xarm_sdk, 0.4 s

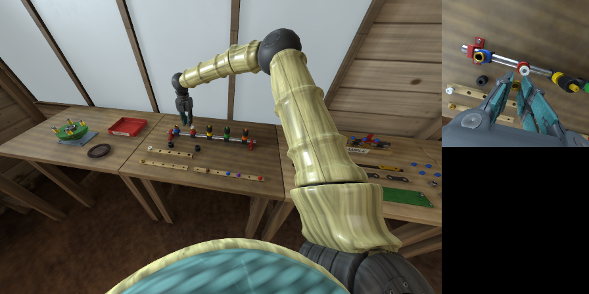R 909 -140 151, 0 1 -100, -54 -84 0, 19. Head -22 43. Camera 127 -32 667, 67 -28 -69, -38 -93 0
arm.set_servo_cartesian([909.1, -139.6, 150.8, -179.8, 0.3, -32.8])
arm.set_gripper_position(142)
head.move(-22.3, 43.3)

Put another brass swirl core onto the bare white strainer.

arm.set_servo_cartesian([920.7, -165.1, 137.5, -179.8, 0.1, -32.8])
arm.set_gripper_position(106)
